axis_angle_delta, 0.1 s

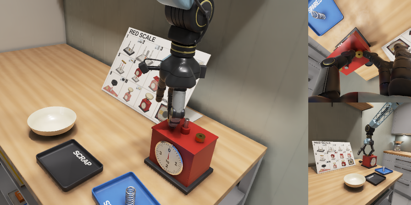R 643 -426 156, -1 0 -100, 93 38 0, 19, tips 0 -23 175, 30 104 173, 0 19 177, -30 107 171. Camera 72 -541 514, 84 25 -49, 34 -94 9

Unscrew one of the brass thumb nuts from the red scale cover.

position: 0.0 -0.1 0.0; rotation: -0.02 -0.09 -1.00 0.6; gripper: 1.9; thumb: 0.0 -0.1 0.0; index: 0.0 0.5 -0.2; middle: 0.0 -0.1 -0.1; ring: 0.0 -0.1 0.1
